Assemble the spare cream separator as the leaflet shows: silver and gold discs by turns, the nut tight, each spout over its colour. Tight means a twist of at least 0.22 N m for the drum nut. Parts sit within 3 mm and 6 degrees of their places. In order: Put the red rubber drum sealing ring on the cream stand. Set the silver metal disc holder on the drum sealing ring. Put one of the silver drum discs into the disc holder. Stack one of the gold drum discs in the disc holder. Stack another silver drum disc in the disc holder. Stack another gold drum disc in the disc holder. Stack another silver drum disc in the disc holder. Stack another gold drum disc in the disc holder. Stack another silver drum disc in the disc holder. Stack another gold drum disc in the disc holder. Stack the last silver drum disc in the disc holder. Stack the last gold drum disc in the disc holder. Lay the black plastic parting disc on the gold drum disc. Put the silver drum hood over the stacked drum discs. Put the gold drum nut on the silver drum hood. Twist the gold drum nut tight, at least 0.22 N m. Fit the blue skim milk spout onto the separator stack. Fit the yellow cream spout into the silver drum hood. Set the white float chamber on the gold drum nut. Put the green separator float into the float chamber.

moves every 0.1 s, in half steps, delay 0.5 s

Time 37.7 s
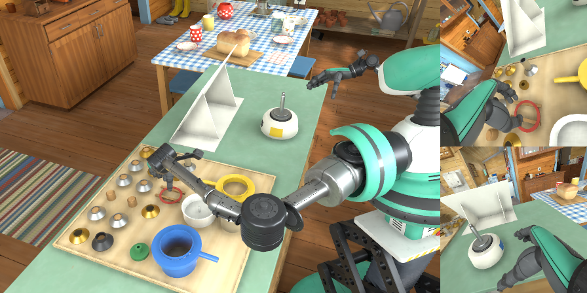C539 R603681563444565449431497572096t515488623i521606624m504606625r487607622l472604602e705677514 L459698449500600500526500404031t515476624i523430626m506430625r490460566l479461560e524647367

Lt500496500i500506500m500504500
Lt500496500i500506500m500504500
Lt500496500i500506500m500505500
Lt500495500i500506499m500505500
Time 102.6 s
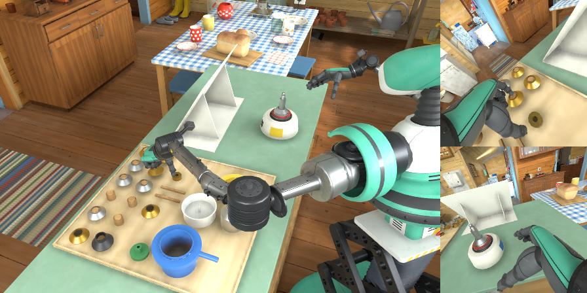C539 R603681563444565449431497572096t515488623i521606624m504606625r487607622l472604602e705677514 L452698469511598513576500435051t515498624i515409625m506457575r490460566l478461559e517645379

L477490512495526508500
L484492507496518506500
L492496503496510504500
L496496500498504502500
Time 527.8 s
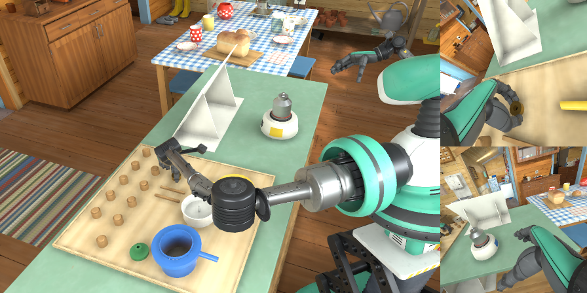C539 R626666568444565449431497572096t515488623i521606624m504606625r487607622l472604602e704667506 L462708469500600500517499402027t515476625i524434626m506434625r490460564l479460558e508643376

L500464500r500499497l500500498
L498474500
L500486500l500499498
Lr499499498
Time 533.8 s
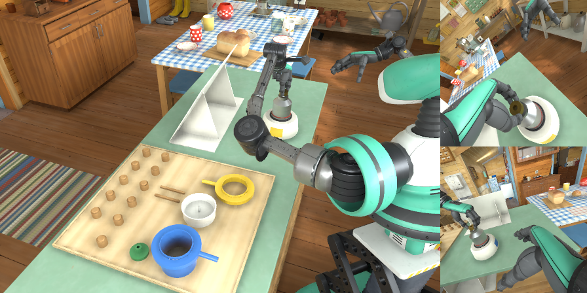C539 R626666569444565449431497572096t515488623i521606624m504606625r487607622l472604602e704667506 L562667544505600497460499408026t515475624i524434626m506434625r490457555l478458551e525652450

L500502500500540500500
L500500500500538500500
L500500500500538500500
L500500500498540500500
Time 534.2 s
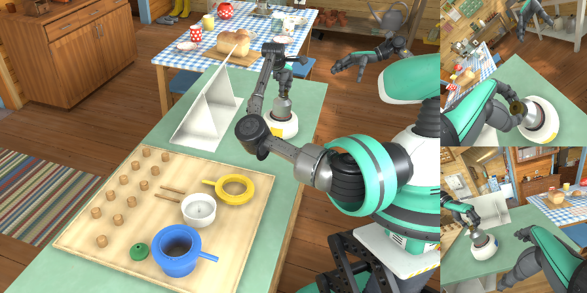C539 R626666568444565449431497572096t515488623i521606624m504606625r487607622l472604602e704667506 L562668544504600496454498411026t515475624i524434626m506434625r490457555l478458551e526652452

L500500500498540500500
L500500500500538500500
L498500500500538500500
L498500500500538502500
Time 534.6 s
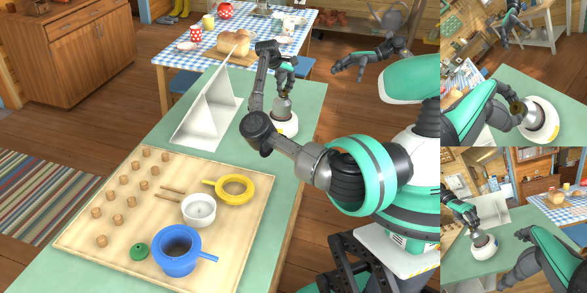C539 R626666568444565449431497572096t515488623i521606624m504606625r487607622l472604602e704667506 L562668544503600495429499430026t515475624i524434626m506434625r490457555l478458551e530652455

L498500500500540502500
L498500500500536500500
L498500500500524500500
hold
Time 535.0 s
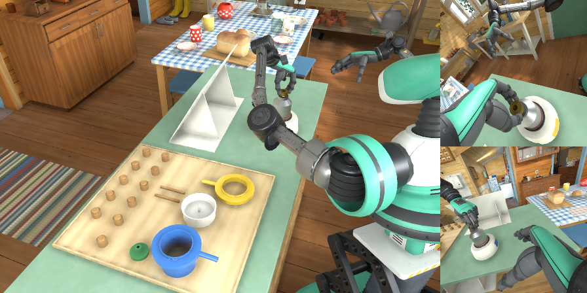C539 R626666568444565449431497572096t515488623i521606624m504606625r487607622l472604602e704667506 L562668544502600494412499453026t515475624i524434626m506434625r490457555l478458551e536648460

hold
L498500500
hold
hold
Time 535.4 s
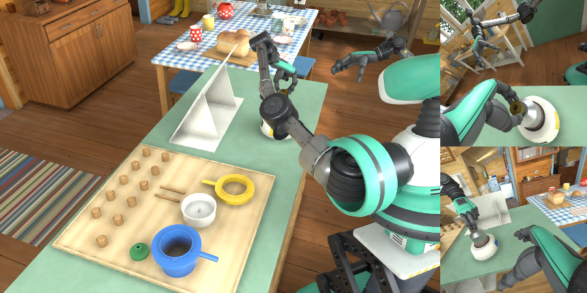C539 R626666568444565449431497572096t515488623i521606624m504606625r487607622l472604602e704667506 L562668544500600494402499478026t516475624i524434626m506434625r490457555l478458551e546642466

L498500500498496500500t500489498i499507499m500505499
L498500500500492500500t501500500i500501500m500501500
L500500500506486502500t500501500i500499500m500499500
L500502498512476501500t500501500i500498500m500498500
L500500498508446501500t500501500i499498500m500498500e418550447
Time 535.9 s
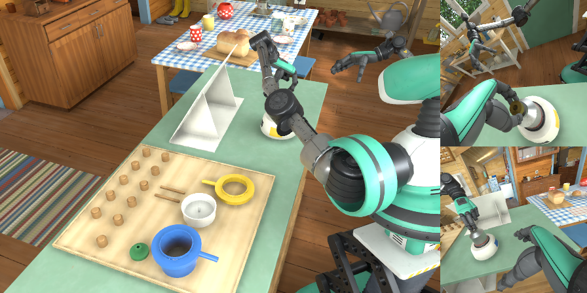C539 R626666568444565449431497572096t515488623i521606624m504606625r487607622l472604602e704667506 L562668544500600494402499483026t516475624i524434626m506434625r490457555l478458551e548640467

L500500498504414500500t500502500i500498500m500497500
L502500498502396500500t500505500i499493499m500494500r500502504l500501503
L504498500502388500500t500504500i500494499
L504498500502386500500t500502500r500502507l501502506e464498464
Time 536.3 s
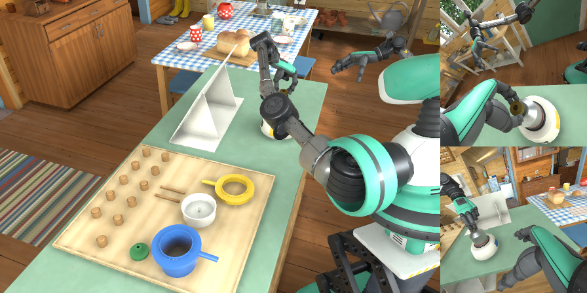C539 R626666568444565449431497572096t515488623i521606624m504606625r487607622l472604602e704667506 L562668544499600497403499476029t516477625i524433626m506433625r490457555l478458551e545643465

L504498500502386498500i500499500r500500504l500500504
L502498502502388498500r500500504
L502498502500386500500r500500502l500500502
L502498502500386500500r500500502e537474540
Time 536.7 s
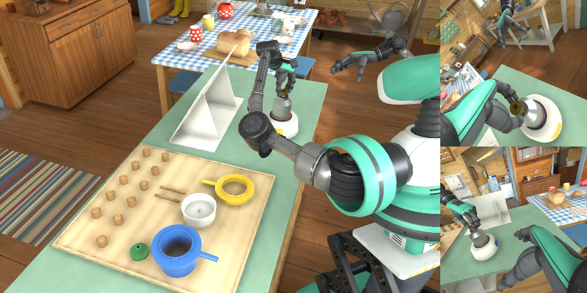C539 R626666568444565449431497572096t515488623i521606624m504606625r487607622l472604602e704667506 L562668544499600499434499425037t516480625i524428626m506428625r490458557l478459552e529652454

L502498502500386502500r500500502
L500498502500386502500l501500501
L500498502498384502500r500501501e582470559
L500500500498384500500r500501501e590446556
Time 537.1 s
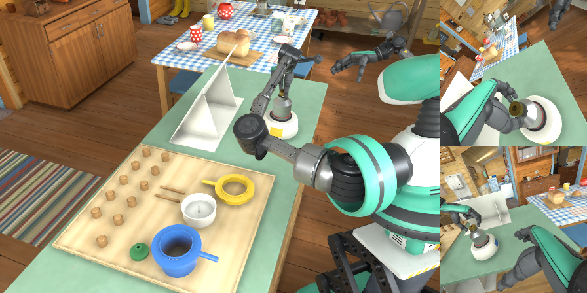C539 R626666568444565449431497572096t515488623i521606624m504606625r487607622l472604602e704667506 L562668544501600500509500400041t516481625i524425625m506426625r490459563l478459557e524651450

L500500498498386502500l500501501e597416546
L500496498498400502500e598410530
L498494498500414502500e604428525
L496496498500426500500e610458523
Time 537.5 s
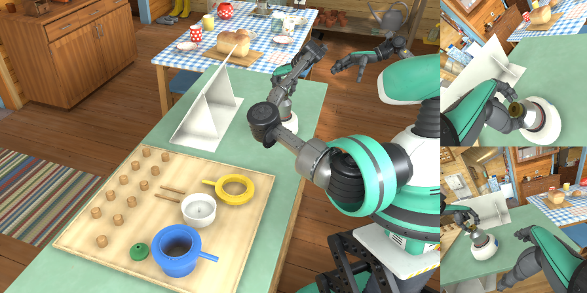C539 R626666568444565449431497572096t515488623i521606624m504606625r487607622l472604602e704667506 L562668545501600501578500437041t516481625i524425625m506426625r490459565l479460559e534647459

L498494498500446500500
L500492500502474500500e549498509
Le514498503
hold
